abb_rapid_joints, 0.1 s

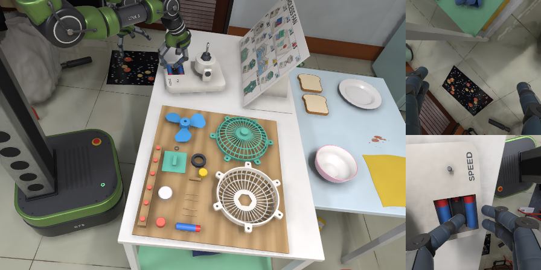R joints -26 10 75 -17 -63 -140, 504 -25 860, -20 4 -98, -97 15 20, 24, tips 0 -21 145, 12 20 147, -12 20 146. L joints 14 1 62 0 -80 1, 420 308 719, 37 11 -92, -89 -25 -39, 126, tips 0 75 145, 12 -74 147, -12 -74 147. Torso joints 776. Base. Camera 258 -885 1578, 28 55 -79, 94 -32 11
T_ROB_R: MoveAbsJ [-26.2,10.3,75.5,-17.2,-62.7,-140.0], vmax, fine, tool0;
T_ROB_R: g_MoveTo 24.0;
T_ROB_R: Set_thumb [0.0,-21.1,145.4];
T_ROB_R: Set_index [11.5,20.3,146.7];
T_ROB_R: Set_middle [-11.5,19.7,146.4];
T_ROB_L: MoveAbsJ [14.1,0.5,62.2,0.3,-80.0,1.4], vmax, fine, tool0;
T_ROB_L: g_MoveTo 126.1;
T_ROB_L: Set_thumb [0.0,75.1,145.5];
T_ROB_L: Set_index [11.5,-74.0,146.6];
T_ROB_L: Set_middle [-11.5,-74.0,146.6];
Set_torso [776.2];
Set_base [0.0,0.0,0.0];

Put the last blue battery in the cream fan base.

T_ROB_R: MoveAbsJ [-23.5,7.0,84.2,-17.2,-67.9,-140.2], vmax, fine, tool0;
T_ROB_R: g_MoveTo 24.5;
T_ROB_R: Set_thumb [0.0,-20.9,145.1];
T_ROB_R: Set_index [11.5,19.9,146.0];
T_ROB_R: Set_middle [-11.5,19.9,146.5];
T_ROB_L: MoveAbsJ [14.1,0.5,62.3,0.3,-80.0,1.5], vmax, fine, tool0;
T_ROB_L: Set_index [11.5,-74.1,146.5];
T_ROB_L: Set_middle [-11.5,-74.1,146.5];
Set_base [0.0,-0.1,0.0];
